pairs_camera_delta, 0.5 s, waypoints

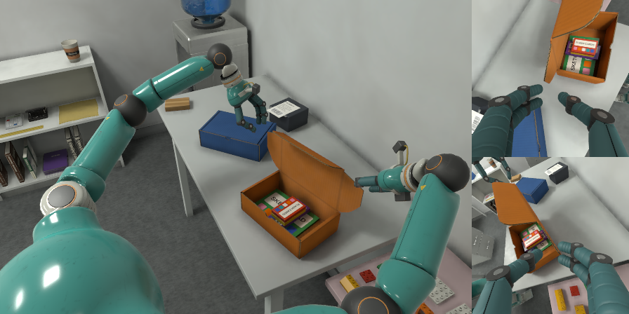R 317 66 899, -29 16 94, 96 5 28, 23, tips 0 -20 145, 12 20 146, -12 19 146. L 64 -103 1146, 47 77 43, -61 64 -48, 23, tips 0 20 145, 12 -20 146, -12 -19 146. Base. Camera 855, -4 -79 -62

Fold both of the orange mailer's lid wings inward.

R: position x=+11 y=+2 z=+13 rotation rx=-8.1 ry=+3.5 rz=-37.0 grip=+1 thumb thumb_x=+0 thumb_y=-1 thumb_z=+0 index index_x=+0 index_y=+1 index_z=+0 middle middle_x=+0 middle_y=+1 middle_z=+0 | L: position x=+22 y=+0 z=+4 rotation rx=+1.5 ry=+6.3 rz=+1.9 grip=+1 thumb thumb_x=+0 thumb_y=+0 thumb_z=+0 index index_x=+0 index_y=+0 index_z=+0 middle middle_x=+0 middle_y=+0 middle_z=+0 | base forward=+0 left=+0 turn_left=+0.0
